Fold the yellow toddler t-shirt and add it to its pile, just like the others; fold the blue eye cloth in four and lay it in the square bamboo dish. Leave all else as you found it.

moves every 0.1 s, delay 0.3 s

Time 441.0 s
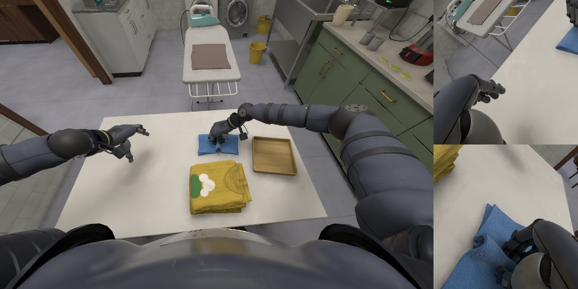C559 R504654347498600500400498500009t516539622i521562624m504564624r488562622l472564609e587574307 L426621322499600508473508404096t516512623i521394624m504394625r487393622l472396602e362555241 E500557

Rr500498500l500498500
Rt502518492i499487496m500494498
Rt502519492i500486496m501493498r500498500
Rt502520491i500486495l500499500
Rt502521491i499485495m501493498r500498499l500498500
Rr500497499
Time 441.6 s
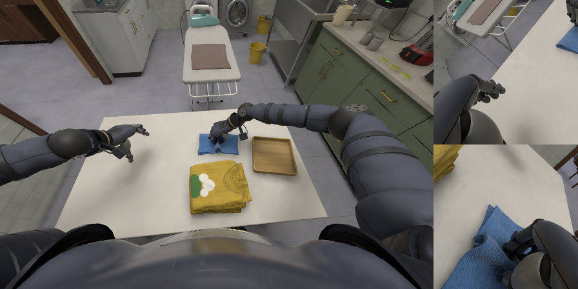C559 R504654347498600500400498500006t516540622i520561625m504561624r488559622l472560609e587574308 L426621322499600508473508404096t516512623i521394624m504394625r487393622l472396602e362555241 E500557

Rt502522490
Ri500484494m500493497l500499500
Rm500492497r500498500l500499500
hold
hold
Rt502523490l500499500
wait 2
R501500499i499483494m500492497r500498500
R500497499
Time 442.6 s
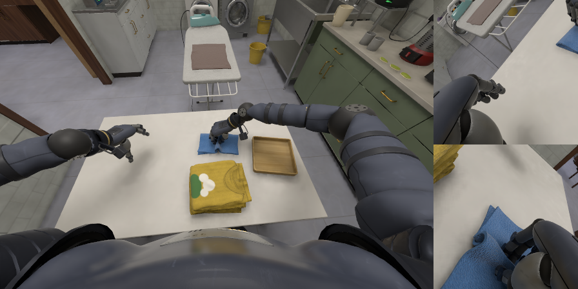C559 R504654347498600500400498501005t517540622i521560625m504559625r488556622l472556609e587574308 L426621322499600508473508404096t516512623i521394624m504394625r487393622l472396602e362555241 E500557

R500495500t502523489
R500492500m500492497r500498499l500499500
R500490500t502524489
R500489500i499482494m501492497
R499488500500500499500r500499500e500488503
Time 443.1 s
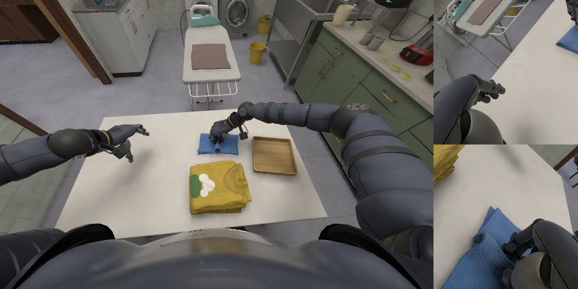C559 R504653347498600500400498500004t517540623i521560626m504559625r488555622l472556609e588573307 L426621321499600508473508404096t516512623i521394624m504394625r487393622l472396602e362555241 E500557

R499486500i499482493m501491496r500499500l501499500
R499485500t502525488r500498500
R500485499l500499500
R501485500
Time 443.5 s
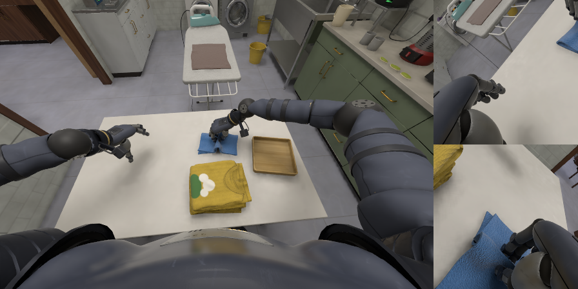C559 R504648347499600500400499501004t517540623i522560626m504559625r487554622l472555609e588570308 L426621321499600508473508404096t516512623i521394624m504394625r487393622l472396602e362555241 E500557

R501484500500500499500m500491496
R500483500
R500482500
R501482499e503489500
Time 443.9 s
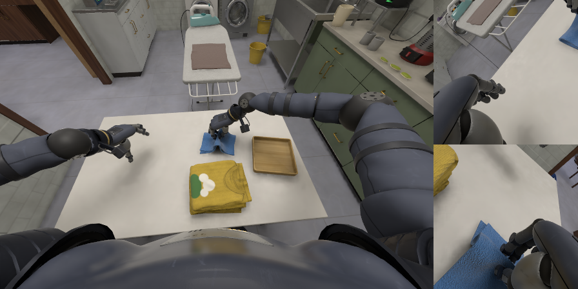C559 R504642347499600500400499501004t517540623i522559626m504559625r487552622l472554609e590566308 L426621321499600508473508404096t516512623i521394624m504394625r487393622l472396602e362555241 E500557

R501482500e503486500
R501482500
R501482500
R502483500
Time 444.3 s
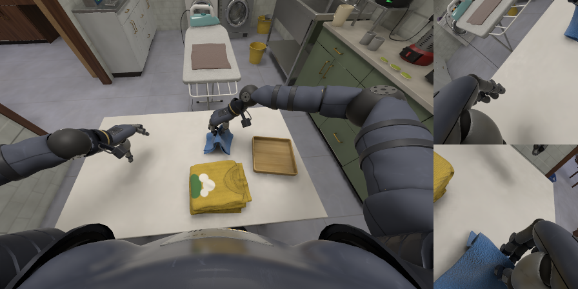C559 R504634347500600500400500501003t517540623i523559626m504558625r487552622l472554609e591561308 L426621321499600508474508404096t516512623i521394624m504394625r487393622l472396602e362555241 E500557

R503484500
R503486499
R504488499499500500500
R506489499
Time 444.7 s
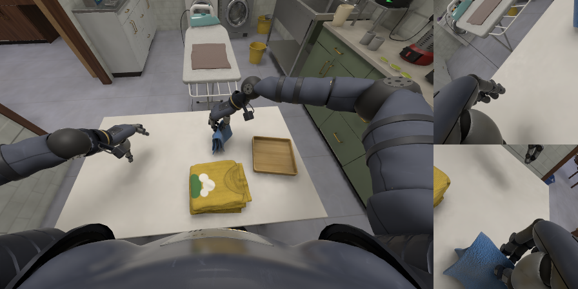C559 R505626347500600500400500501003t517541623i523559626m504558625r487552622l472554609e592556308 L426621321499600508473508404096t516512623i521394624m504394625r487393622l472396602e362555241 E500557

R509490499
R511491499500501500500
R511492498
R512493498e509494495
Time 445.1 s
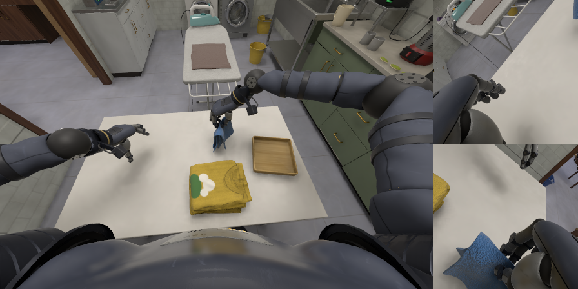C559 R506621347500600500400500501003t517541623i523559626m504558625r487552622l472554609e594554307 L426621321499600508473508404096t516512623i521394624m504394625r487393622l472396602e362555241 E500557

R511493498e510493494
R511495499
R510496499
R509497499
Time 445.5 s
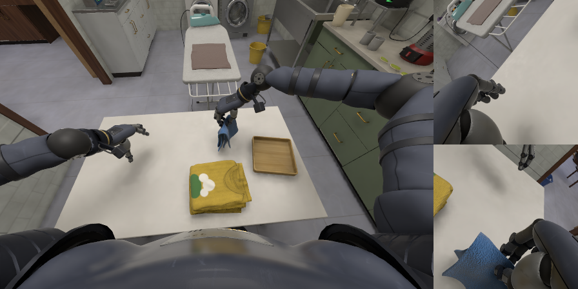C559 R511618346500600500400500502003t517541623i523559626m504558625r487552622l472554609e599552305 L426621321499600508474508404096t516512623i521394624m504394625r487393622l472396602e362555241 E500557

R507497499500501500500
R504499499
hold
hold
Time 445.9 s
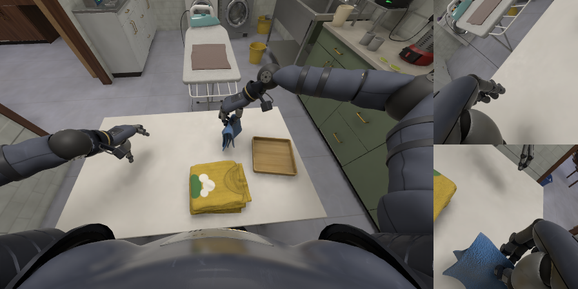C559 R515616345500600500400500502003t517541623i523559626m504558625r487552622l472554609e602552303 L426622321499600508473508404096t516512623i521394624m504394625r487393622l472396602e362555241 E500557

hold
hold
hold
hold
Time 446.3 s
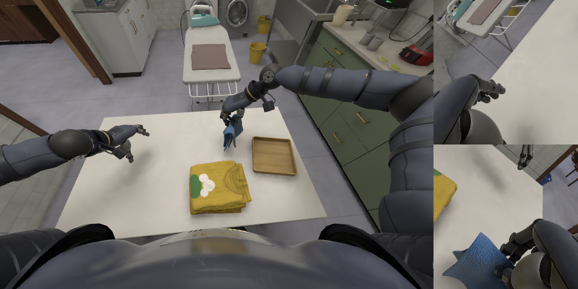C559 R516616345500600500400500503003t517541623i523559626m504558625r487552622l472554609e603551302 L426622321499600508473508404096t516512623i521394624m504394625r487393622l472396602e362555241 E500557

R500499500
hold
hold
hold
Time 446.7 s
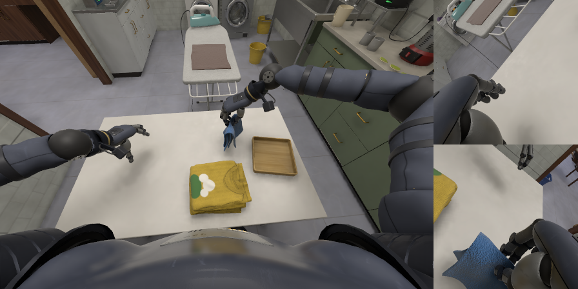C559 R516616345500600500400500503003t517541623i523559626m504558625r487552622l472554609e603551302 L426622321499600508473508404096t516512623i521394624m504394625r487393622l472396602e362555241 E500557

hold
hold
hold
hold
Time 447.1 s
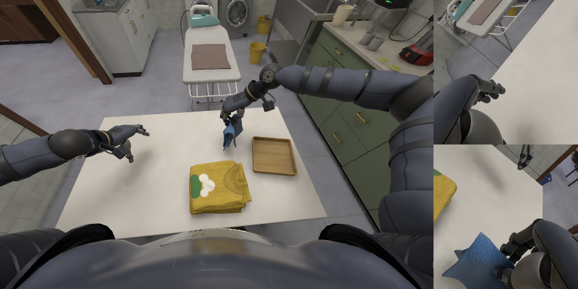C559 R516616345500600500400500503003t517541623i523559626m504558625r487552622l472554609e603551302 L426622321499600508473508404096t516512623i521394624m504394625r487393622l472396602e362555241 E500557

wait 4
R504500499500500499500
R508500498500500498500
R510499498500500498500
R511499498500500497500
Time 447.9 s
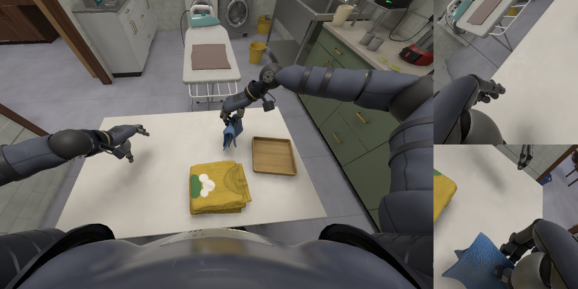C559 R517616345500600500400500503003t517541623i523559626m504558625r487552622l472554609e603551302 L426622321499600508473508404096t516512623i521394624m504394625r487393622l472396602e362555241 E500557

R512499497500500496500
R514499497500500496500
R515499496499500496500e506493495
R516499496499501496500i497482492e507492494
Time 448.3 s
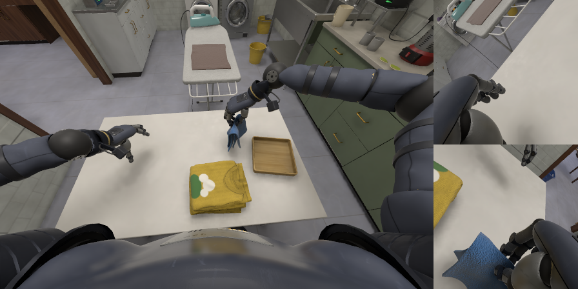C559 R521616344504600500400504503003t517540623i523559626m504558625r487552622l472554609e605550301 L426622321499600508473508404096t516512623i521394624m504394625r487393622l472396602e362555241 E500557

R517499496500501496500i497482493e507494494
R518500496500500495500e507495494
R518500496499500495500e508495493
R519499496499501495500e507494493
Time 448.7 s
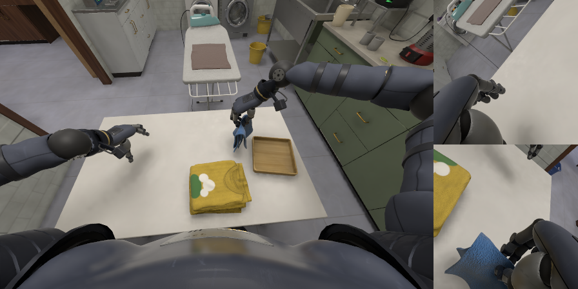C559 R528615343509600499401509504003t516540623i521559626m504558625r487552622l472554609e608547298 L426621321499600508473508404096t516512623i521394624m504394625r487393622l472396602e362555241 E500557

R519500495499501494500
R519499495500500494500
R520499495500500494500
R520500495499501494500
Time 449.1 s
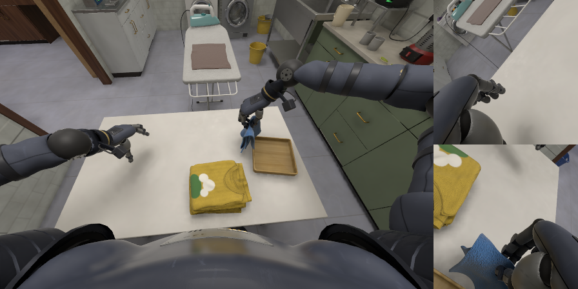C559 R536615341517599498401517504003t515541623i520559626m503558625r487552622l472554609e611545295 L426621321499600508473508404096t516512623i521394624m504394625r487393622l472396602e362554241 E500557

R520501495499501494500
R520500495500500494500
R520500495500500493500
R519500495499501493500
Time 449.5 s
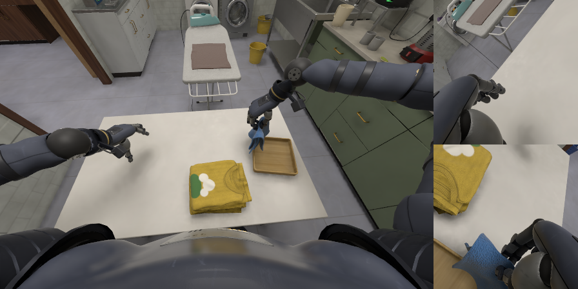C559 R545614338525597497403525505003t515541623i520559626m503558625r487552622l472554609e614543292 L426621321499600508473508404096t516512623i521394624m504394625r487393622l472396602e362555241 E500557

R518501495499501492500e502493497
R518501495499501490500e500489498
R517501496500500489500
R517502496499500489500
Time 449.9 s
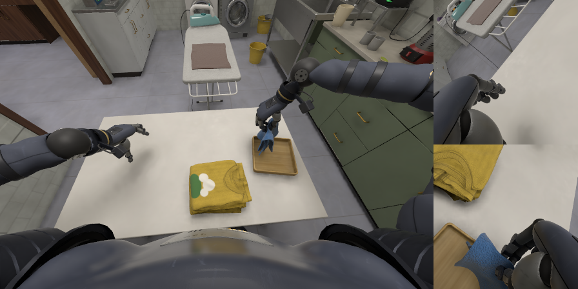C559 R554615336534594496406534505003t515540623i520559626m503558625r487552622l472554609e617542289 L426621321499600508473508404096t516512623i521394624m504394625r487393622l472396602e362555241 E500557

R516503496499500489500
R516505495500501489500m501492497l500499500
R515505495500501490500
R515504496500500490500
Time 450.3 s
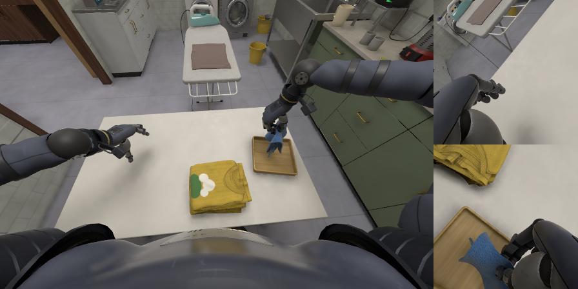C559 R562615334548587495413549505003t515540623i519559626m503557625r487552622l472554609e617539289 L426621321499600508473508404096t516512623i521394624m504394625r487393622l472396602e362555241 E500557

R514505496499500490500
R513505496499501490500t503526488
R512506496499501491500
R512506496500500492500i500482493m501492497
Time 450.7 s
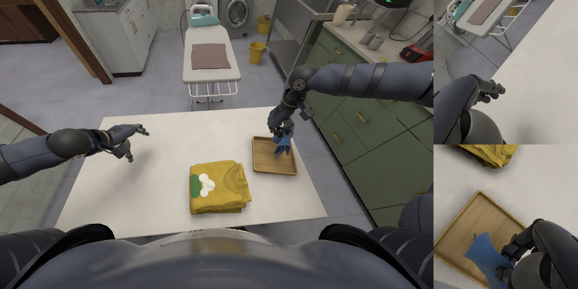C559 R569617332561579495421561506003t515540623i519559626m504557625r487552622l472553609e616538289 L426621321499600508473508404096t516512623i521394624m504394625r487393622l472396602e362555241 E500557

R511506497500500492500r500499500
R510505497500500492500
R509504497500500492500
R508504497500500493500m500492496
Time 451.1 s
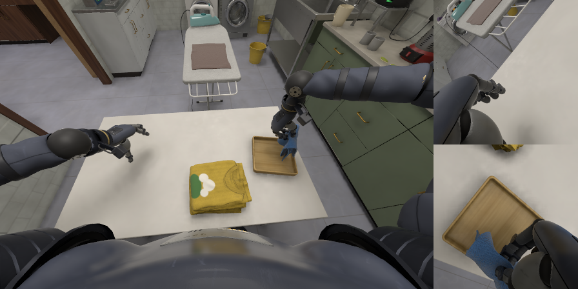C559 R575620330571570493430571506002t515540623i519558626m504557625r487552622l472553609e615537290 L426621321499600508473508404096t516512623i521394624m504394625r487393622l472396602e362555241 E500557

R507504498500501494500e500506502
R507504498500501495500e500508502
R506504498499500496500e499505502
R505503498499500496500
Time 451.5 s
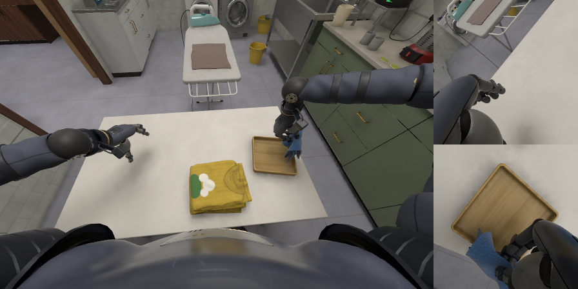C559 R579621329578562493438578506002t515540623i519558626m504556625r487551622l472553609e613537292 L426621321499600508473508404096t516512623i521394624m504394625r487393622l472396602e362555241 E500557

R503501499
hold
hold
R500500500
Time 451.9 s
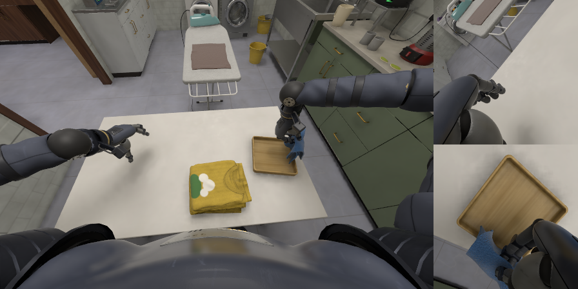C559 R581623329581558492443582505002t515540623i519558626m504556625r487551622l472553609e613540292 L426621321499600508473508404096t516512623i521394624m504394625r487393622l472396602e362555241 E500557

hold
hold
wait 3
R501498499
R502497499
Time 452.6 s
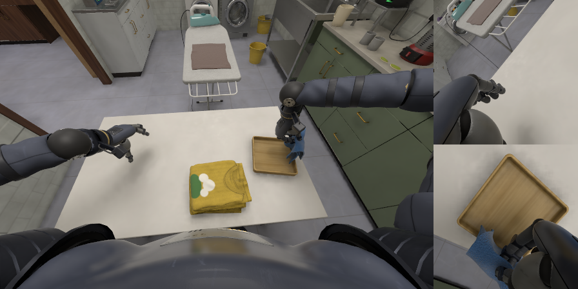C559 R582623329581557492443582505002t515540623i519558626m504556625r487551622l472553609e613540293 L426621321499600508473508404096t516512623i521394624m504394625r487393622l472396602e362555241 E500557

R503495499
R504495499
R504495498
R505495498
R505495498
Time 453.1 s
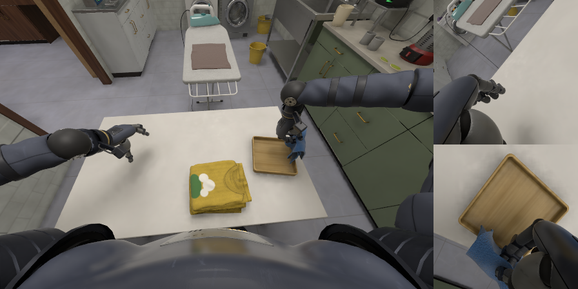C559 R582621328581557492443582505002t515540623i519558626m504556625r487551622l472553609e614539292 L426621321499600508473508404096t516512623i521394624m504394625r487393622l472396602e362555241 E500557

R506496499
R507498499
R508499499
R510500499
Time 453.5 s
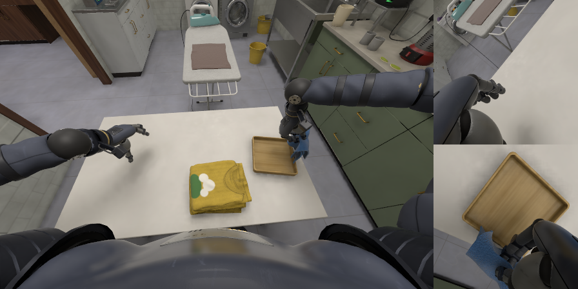C559 R584619328581558492443582506002t515540623i519558626m504556625r487551622l472553609e616539290 L426621321499600508473508404096t516512623i521394624m504394625r487393622l472396602e362555241 E500557

R511500499e508504492
R511501499e509508492
R511501499e510509491
R511501499e508506492
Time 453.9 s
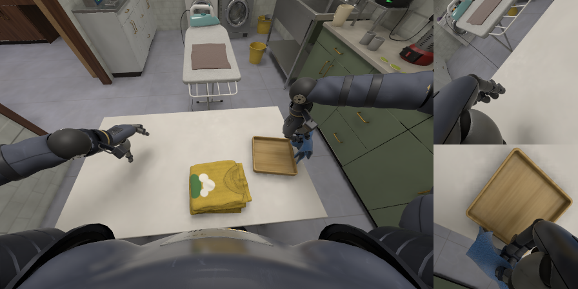C559 R588619327581558492443582505002t515540623i519558626m504556625r487551622l472553609e618539287 L426621321499600508473508404096t516512623i521394624m504394625r487393622l472396602e362555241 E500557

R511502499e506502493
R508503499
R506505499
R505509499
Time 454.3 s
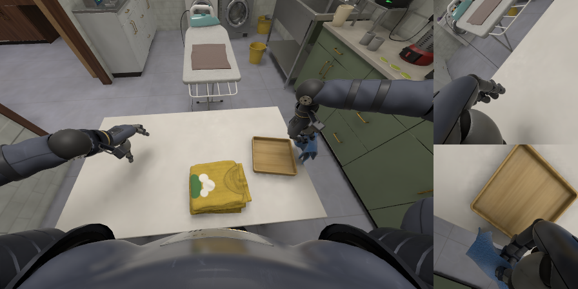C559 R593620327581558492443582506002t515540623i519558626m504556625r487551622l472553609e621542284 L426621321499600508473508404096t516512623i521394624m504394625r487393622l472396602e362555241 E500557

R505512500
R503512500
R500510500
R494507500
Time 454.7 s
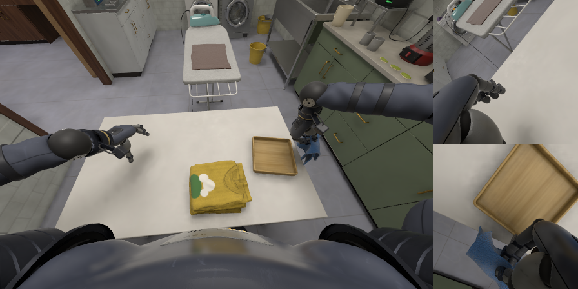C559 R596622326581557492443582506002t515540623i519558626m504556625r487551622l472553609e623543282 L426621321499600508473508404096t516512623i521394624m504394625r487393622l472396602e362555241 E500557

R490505501
R487505501
R486505501
R487505501
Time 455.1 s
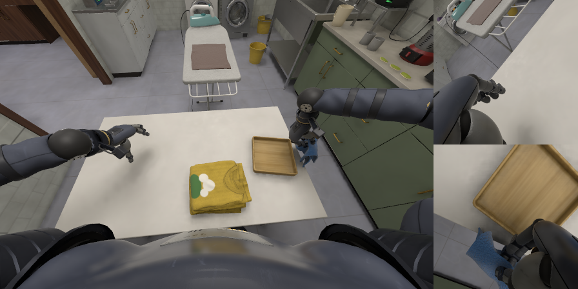C559 R595626326581557492443582505002t515540623i519558626m504556625r487551622l472553609e622545284 L426621321499600508473508404096t516512623i521394624m504394625r487393622l472396602e362555241 E500557

R488504501
R488504501
R489504501500500499500e490498510
R489504501
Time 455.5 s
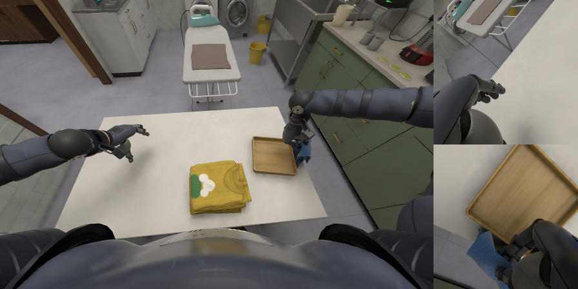C559 R590629327581557492443582505002t515540623i519558626m504556625r487551622l472553609e619546287 L426621321499600508473508404096t516512623i521394624m504394625r487393622l472396602e362555241 E500557

R489504501
R489505500
R490505500500500499500
R491505501
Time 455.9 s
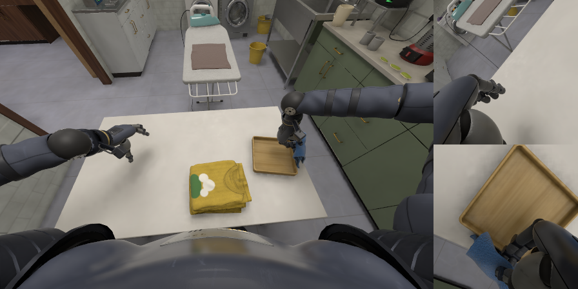C559 R585630328582557492444582505002t515540623i519558626m504556625r487551622l472553609e615546292 L426621321499600508473508404096t516512623i521394624m504394625r487393622l472396602e362555241 E500557

R491505501
R491506501500500499500
R492506501
R493505501
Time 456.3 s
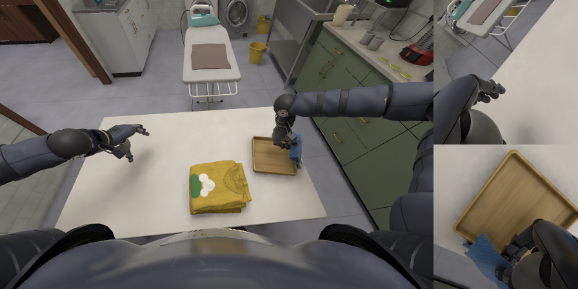C559 R581632328582556492444583505002t515540623i519558626m504556625r487551622l472553609e612547295 L426621321499600508473508404096t516512623i521394624m504394625r487393622l472396602e362555241 E500557

R493505500500500499500
R493505500
R493505500
R494504501
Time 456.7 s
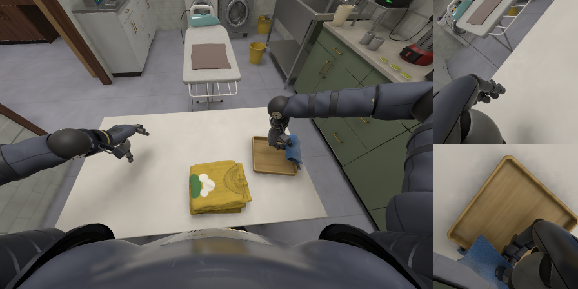C559 R577635328583555491445583505002t515540623i519558626m504556625r487551622l472553609e609549298 L426621321499600508473508404096t516512623i521394624m504394625r487393622l472396602e362555241 E500557

R495504501500500499500
R496504500
R496504500
R496504500
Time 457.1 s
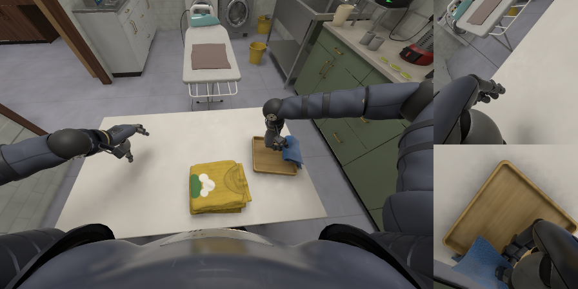C559 R574637328584554491446584505002t515540623i519558626m504556625r487551622l472553609e606550300 L426621321499600508473508404096t516512623i521394624m504394625r487393622l472396602e362555241 E500557

R497503500
R498501500
hold
hold
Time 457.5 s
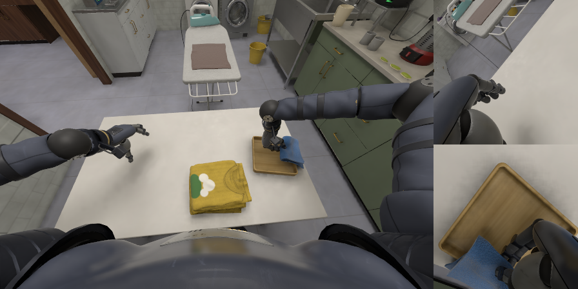C559 R573639329584554491447584505002t515540623i519558626m504556625r487551622l472553609e604552301 L426621321499600508473508404096t516512623i521394624m504394625r487393622l472396602e362555241 E500557

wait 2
R499501500
R497503500
R494504499
R493505499
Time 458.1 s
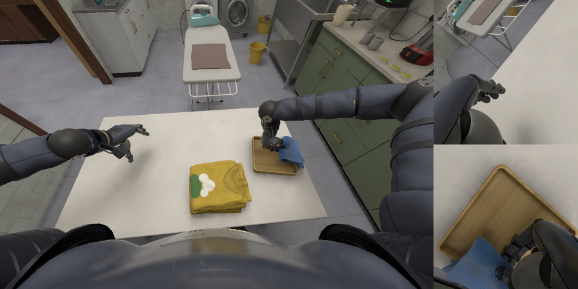C559 R572639329584554491447584505002t515540623i519558626m504556625r487551622l472553609e604552302 L426621321499600508473508404096t516512623i521394624m504394625r487393622l472396602e362555241 E500557

R492505500
R492506500
R491506500
R491506500
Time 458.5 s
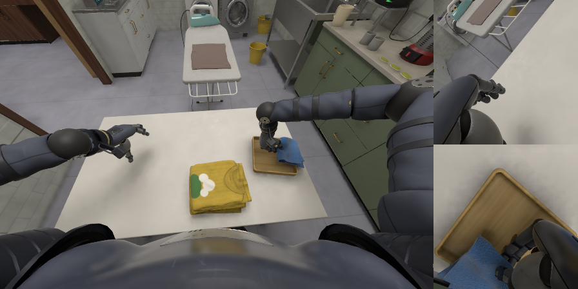C559 R570640329584554491447584505002t515540623i519558626m504556625r487551622l472553609e602553303 L426621321499600508473508404096t516512623i521394624m504394625r487393622l472396602e362555241 E500557

R490506500
R490506500501500501500
R490506500501500503500
R490505501500500504500e496501502
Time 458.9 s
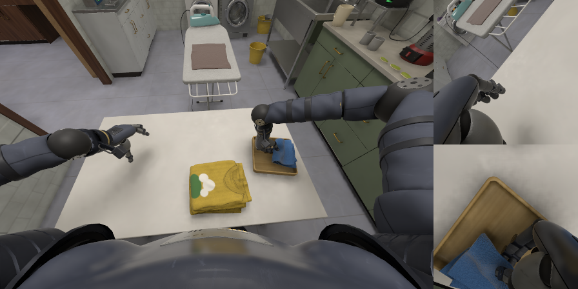C559 R566643329584554491447584505002t515540623i519558626m504556625r487551622l472553609e599555305 L426621321499600508473508404096t516512623i521394624m504394625r487393622l472396602e362555241 E500557

R491504501500500504500t504527487
R491504501501500503500
R492504500500500503500
R492503501500499503500
